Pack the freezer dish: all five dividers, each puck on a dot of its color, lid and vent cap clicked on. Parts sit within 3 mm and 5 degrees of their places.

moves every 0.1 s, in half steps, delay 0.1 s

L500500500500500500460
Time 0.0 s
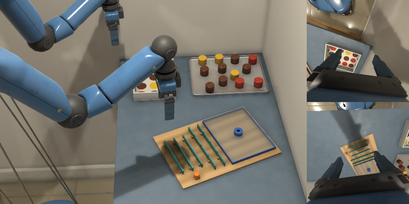C542 R498773547500600500484500599094e431738511 L450787666500600500484500599094e393747614

R495496489500502496500 L507498489500502500460
R489492471501502488500 L517498471500504500460
R479486446500506482500 L531498443500510500500
R471482421496510478500 L546496416500516500460
R466478408494512473500 L555496403500520500460
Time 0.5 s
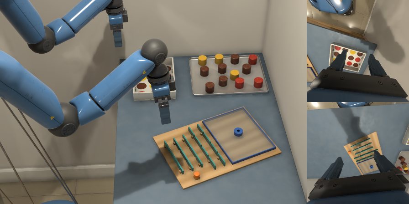C542 R495771539510599500487502599094e425742506 L455787658500600500489500599058e393748612

R467476406495514467500 L560496399500524500469
R470476411496516461500 L559496401498526500500
R472476415496516459500 L559496403498528498500
R472476415498516460500 L557498405498528498500
R470476413500514460500 L557498403500530500500
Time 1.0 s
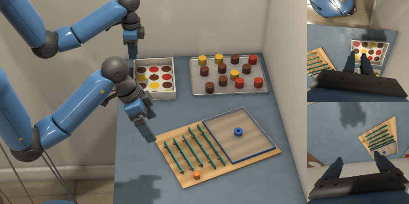C542 R486764514542590492503507600094e401751493 L471786630500600500513500599020e398747604

R468474411500514462500 L557496403500530500500
R468474411502512462500 L557496403498530500500
R468474415501510464500 L559496405498530500500
R467476419501508470500 L559496403498530498500
R474480435502506478500 L557496403498528498500
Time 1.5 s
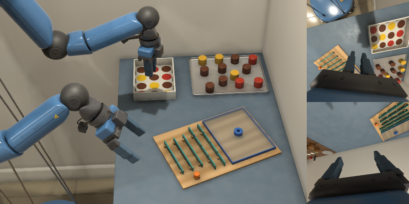C542 R477757490570571487516502599094e368750482 L487785603499600500541500591020e409744598

R484486458501504486500 L557498405500528500500
R492494479 L559498403500528500500
R499498492 L561496401498526500500
R500500498500502500500 L559496405498520498500
L552496413500516498500
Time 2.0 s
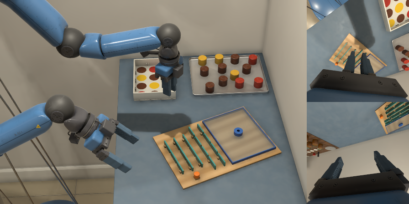C542 R474754482575564486518500598094e355746485 L503784576500600500563500578020e423735588

R500502500 L541496431500514500500
L526496456498508500500
L512498479498504498500
R498498502
L500500500
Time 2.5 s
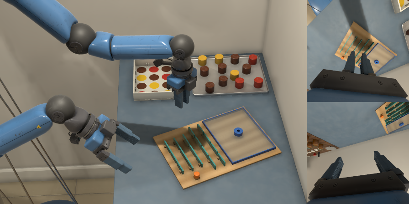C542 R474755482575564485519500598094e355746485 L511784563500600500570500572020e433726580

hold
hold
B501503497
B503512489
B506524479
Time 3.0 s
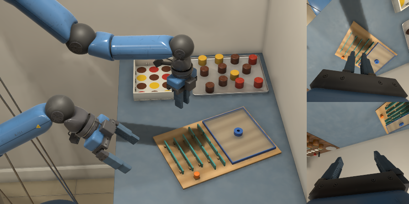C542 R473755482575564485520500598094e355746485 L512784562500600500570500571020e433726580

B509536469
L501500512 B512546460
B514554453
B515559449
B516560447
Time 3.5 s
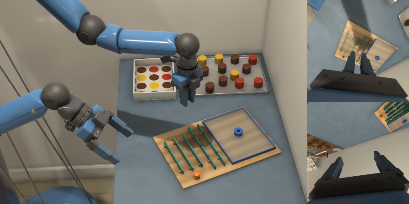C542 R467754490572564474533500594094e351746508 L516784565500600500579500561020e441726592

B517560446
B517557448
B515553452
B512546458
B510538466
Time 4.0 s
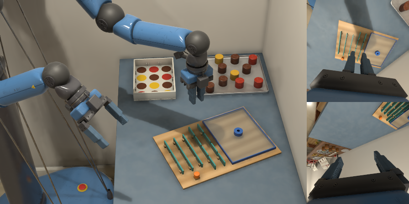C542 R461755503566564461551500586094e351746543 L524784566500600500590500544020e455726608

B507527476
B503515486
hold
hold
hold
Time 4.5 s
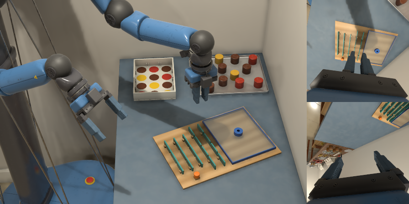C542 R460754507563564456557500582094e352746557 L527784566500600500592500538020e462726613

hold
hold
hold
hold
hold
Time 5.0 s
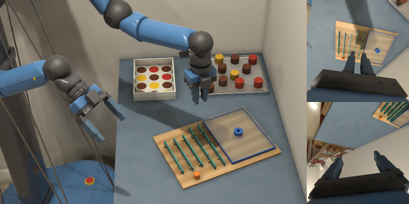C542 R460754507563564457557500582094e352746557 L526784566500600500592500538020e461726613

hold
hold
R500502500 L500502500
R500512502e500512500 L500512502e500512500
R500526502e500528500 L502526502e500528500
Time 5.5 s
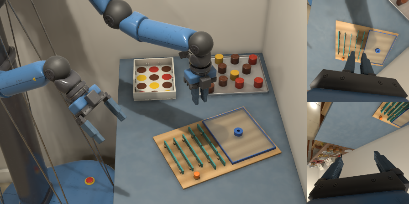C542 R459755506563564457557500582094e352746557 L526784566500600500592500538020e461726613

R500540500e500540500 L500540502e500540500
R500550500e496540502 L500550500e500542500
R500550500e496540500 L500550498e500542500
R500544500e500542500 L500544498e500542500
R500540500e502542500 L500540500e500542500
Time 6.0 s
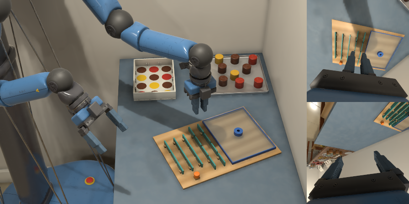C542 R460767507563564457557500582094e351755557 L526797566500600500592500538020e461736613

R500538500e502540500 L500540502e500542500
R500536500e502540500 L500538502e500540500
R500538500e500540500 L500538500e500540500
R500534500e502542498 L498534498e500540500
R500522500e506538499 L498522500e500536500
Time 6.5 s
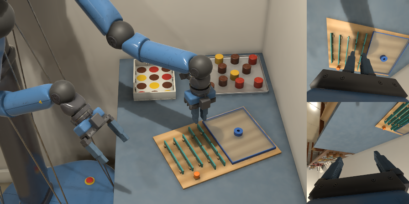C542 R460778507563564457557500582094e351767557 L526808566500600500592500538020e461747613

L500506500
hold
hold
hold
hold
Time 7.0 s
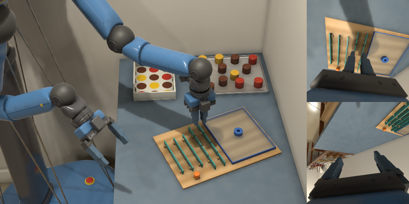C542 R460780507563564457557500582094e352772557 L526809566500600500592500538020e461752613

L498518496
L499536490
L500552482
L500562478
L499552486500502500500
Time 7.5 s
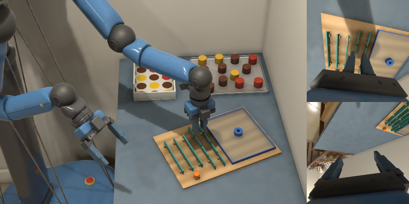C542 R460780507563564457557500582094e352771557 L526818563500600500592500538020e462750611

L501532492
L500514498
hold
hold
hold
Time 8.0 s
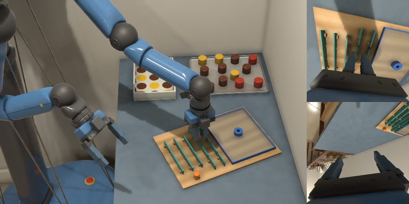C542 R460780507563564457557500582094e352771557 L526825562500600500593500537020e464746609

hold
L496514498
L496528496
L498530496
L500522498500498500500
L498512500
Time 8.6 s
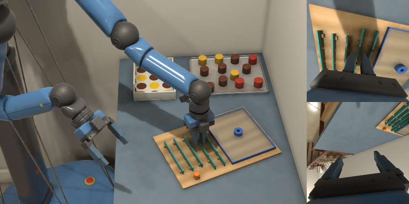C542 R460780507563564457557500582094e352771557 L526829561500600500593500537020e466744607

L500504500
hold
L500498502500500500480
hold
L500500500
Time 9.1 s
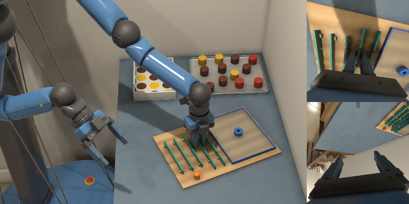C542 R460780507563564457557500582094e352771557 L526831561500600500592500538020e467742606

hold
hold
hold
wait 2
L500478500
L500454502
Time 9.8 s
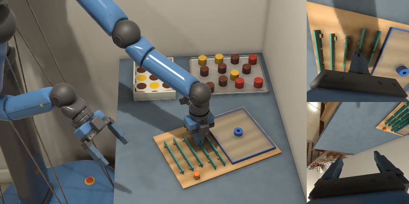C542 R460780507563564457557500582094e352771557 L526831561500600500592500538003e467742606

L494444520500504498500
L486446539
L481450552500506498500
L475468578502508496500
L466488605503510494500
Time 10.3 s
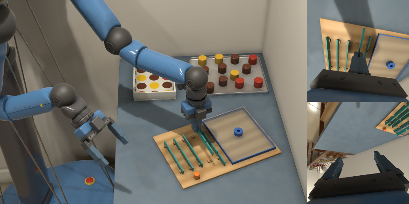C542 R460780507563564457557500582094e352771557 L523817568502600500594499535003e458755615

L461498617503512494500
L461500619503514494500
L461500619505516492500
R498500500 L461500619505516492500
L461500617505514492500
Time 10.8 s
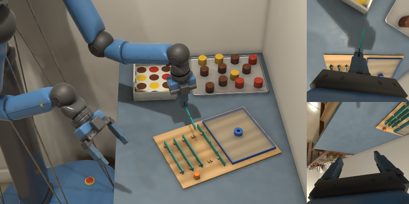C542 R460780507563564457556500583094e352771557 L514815598508600501597492524003e439771635

L461500617505514492500
L461500619505516492500
L461500619505516492500
L461500619505514492500
L463502617505512492500
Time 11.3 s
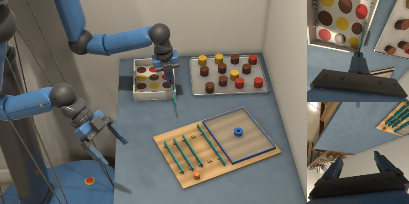C542 R459780507563564457556500583094e352771557 L503815630516599502598484509003e419777648

L464510609505510494500
L469518596504508496500
L480524562
L491526529502502498500
L499520510
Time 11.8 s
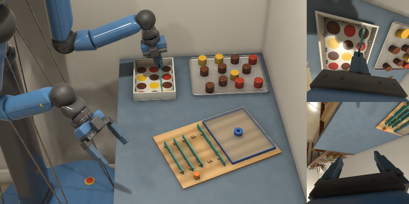C542 R459780507563564457557500582094e352771557 L494818656520598503598480500003e405778650

hold
L500500500
hold
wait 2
L500502502
L502506502
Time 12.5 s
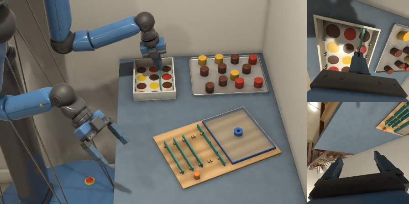C542 R459780507563564457557500582094e352771557 L494821658521598503598479500003e403777650

L502508500
L500506498
L500506496498500500500
L500508498496500500500
L500510500494500499500
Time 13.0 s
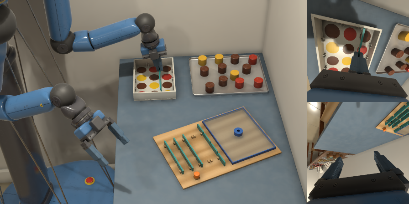C542 R459780507563564457557500582094e352771557 L494823657521598503598479500003e403777650

L500512500
L500512500
L500510502
L498510502
L498510500
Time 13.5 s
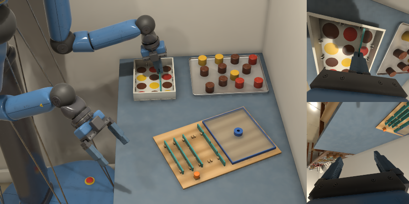C542 R459780507563564457557500582094e352771557 L494826658521598500598479500003e403777650

L500510500
L498508500
L498504500
L496504500
L496502500500500502500
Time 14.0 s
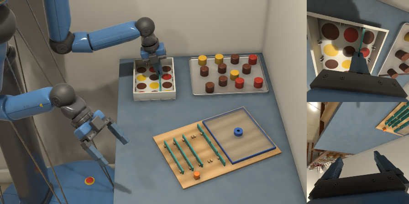C542 R459780507563564457557500582094e352771557 L494828658521598500598479500003e402777650

L496504500501500512500
L498506500500500522500
L500508500500500524500
L502508500500500524500
L502508500500500518500
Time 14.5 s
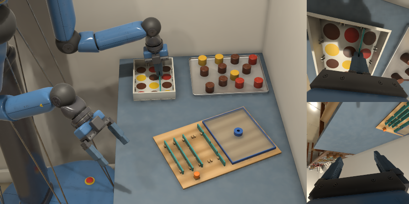C542 R459780507563564457557500582094e352771557 L494829658508600500600492500003e409778650

L502508500499500508500
L500508500
L500504500
hold
hold
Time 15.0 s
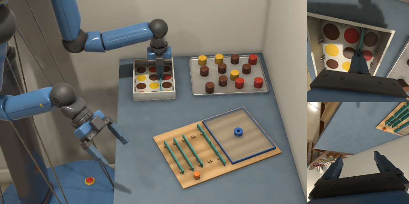C542 R459780507563564457557500582094e352771557 L494831658500600500600500500003e415778651

hold
L502500500500500500511
hold
L500500500
hold
hold
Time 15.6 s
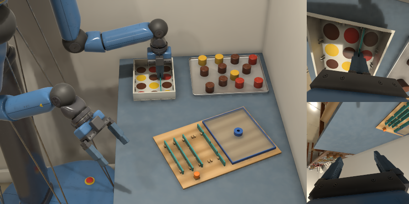C542 R459780507563564457557500582094e352771557 L494831658500600500600500500007e415778651

hold
hold
hold
L500480500
L502458496
L512440475498498500500
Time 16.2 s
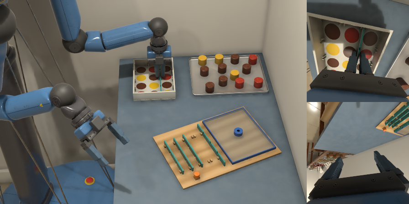C542 R459780507563564457557500582094e352771557 L494829658500600500600500500014e415778651

L521434450496494500500
L533454423496492500500
L543482402494490497506
L546496394492490497500
L546500392492488499500
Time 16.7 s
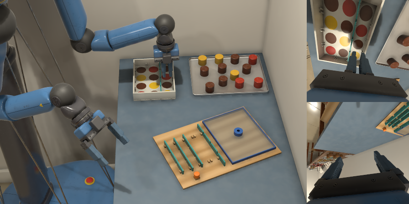C542 R459780507563564457557500582094e352771557 L502817639502600497600498507014e423777649

L546500392492486499500
L546498394490486497500
L546498394490488497500
L546500392490486497500
L548500392490486497500
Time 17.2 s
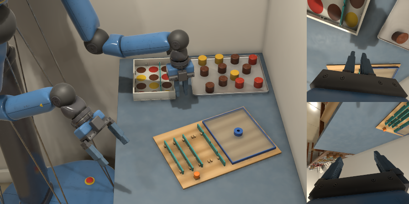C542 R459780507563564457557500582094e352771557 L515817609504599490598498519020e437773642

L548500394490486499500
L546498394490488499500
L546498392490488497500
L548500394490488497500
L546504396492490499500
